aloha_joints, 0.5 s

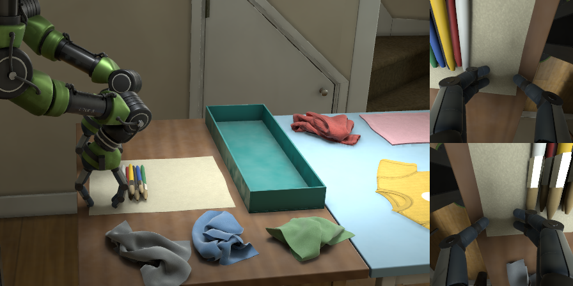R joints -31 -16 84 20 -104 30, 216 -95 17, 0 0 -100, 100 0 0, 41, tips 0 -30 145, 12 28 146, -12 28 146. L joints -26 -17 86 17 -105 26, 216 118 17, 0 0 -100, -100 -1 0, 39, tips 0 29 145, 12 -28 146, -12 -28 146. Torso joints 787. Base. Camera 193 -1543 788, 18 90 -39, 98 -18 4
[-0.462, -0.298, 1.495, 0.305, -1.827, 0.450, 0.31, 0.000, 0.029, 0.145, 0.012, -0.028, 0.146, -0.012, -0.028, 0.146, -0.547, -0.271, 1.474, 0.353, -1.810, 0.523, 0.32, 0.000, -0.030, 0.145, 0.012, 0.028, 0.146, -0.012, 0.028, 0.146, 0.787, 0.000, 0.000, 0.000]

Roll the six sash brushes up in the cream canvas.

[-0.453, -0.288, 1.482, 0.299, -1.826, 0.440, 0.09, 0.000, 0.013, 0.141, 0.012, -0.014, 0.144, -0.012, -0.014, 0.144, -0.538, -0.259, 1.460, 0.348, -1.811, 0.513, 0.20, 0.000, -0.022, 0.146, 0.012, 0.021, 0.147, -0.012, 0.020, 0.146, 0.787, 0.000, 0.000, 0.000]
